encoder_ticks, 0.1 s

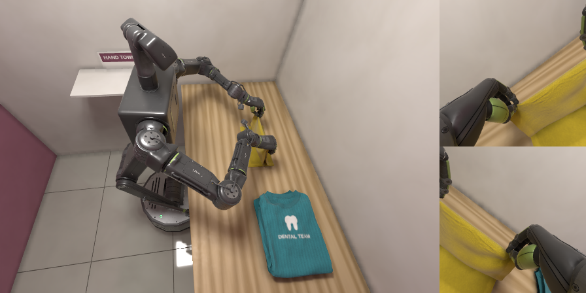R joints 70 29 -87 102 21 -64 76, 561 -25 144, 26 11 -96, 94 19 28, 0, tips 15 50 120, 22 52 124, 3 57 126, -12 49 122, -27 51 110. L joints 48 51 -61 115 19 -66 66, 541 200 146, 29 -5 -96, -96 -2 -29, 0, tips 14 -47 121, 22 -58 126, 2 -55 125, -12 -50 121, -28 -52 109. Torso joints 461. Base. Camera 233 -625 1020, 7 56 -82, 100 -2 7
2845,2379,1059,3213,2291,1323,2916,0,15,50,120,22,52,124,3,57,126,-12,49,122,-27,51,110,2591,2626,1359,3360,2259,1296,2804,0,14,-47,121,22,-58,126,2,-55,125,-12,-50,121,-28,-52,109,461,0,0,2048

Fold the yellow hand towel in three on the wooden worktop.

2864,2367,1069,3177,2332,1336,2886,0,21,79,100,19,33,114,5,43,119,-13,49,122,-27,51,110,2617,2611,1364,3328,2289,1297,2776,0,21,-78,101,20,-34,114,4,-44,119,-12,-51,121,-28,-52,109,461,0,0,2048
